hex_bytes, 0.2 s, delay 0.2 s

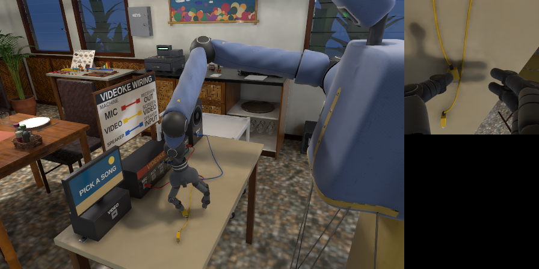R -59 701 863, 20 98 1, 98 -20 9, 71, tips 0 -47 175, 15 46 176, -15 46 176. Base. Camera 747, -1 42 91, 100 3 0

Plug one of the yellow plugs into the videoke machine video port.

80E73D7F88E57EF74C89F800800800800800800800800800800800800
